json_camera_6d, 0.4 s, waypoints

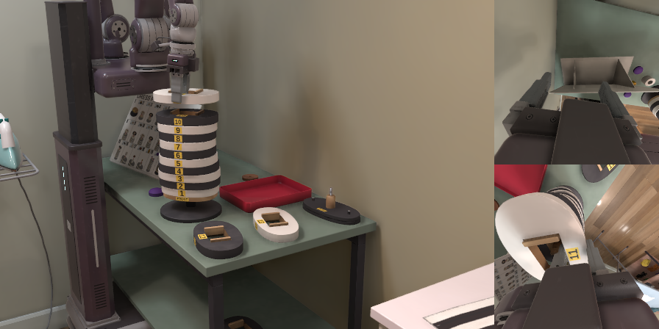R -190 -192 1638, -9 95 31, -28 28 -92, 37. L -309 -386 2319, 0 96 28, 51 25 -83, 94. Base. Camera 1366, -1 -96 -28
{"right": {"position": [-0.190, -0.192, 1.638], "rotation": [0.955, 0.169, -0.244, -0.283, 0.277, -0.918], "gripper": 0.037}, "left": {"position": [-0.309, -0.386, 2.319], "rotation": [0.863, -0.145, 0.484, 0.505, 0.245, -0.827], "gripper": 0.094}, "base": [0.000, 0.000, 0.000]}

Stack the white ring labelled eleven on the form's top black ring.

{"right": {"position": [-0.190, -0.193, 1.640], "rotation": [0.956, 0.167, -0.243, -0.282, 0.279, -0.918], "gripper": 0.027}, "left": {"position": [-0.309, -0.386, 2.319], "rotation": [0.863, -0.144, 0.484, 0.505, 0.244, -0.828], "gripper": 0.094}, "base": [0.000, 0.000, 0.000]}
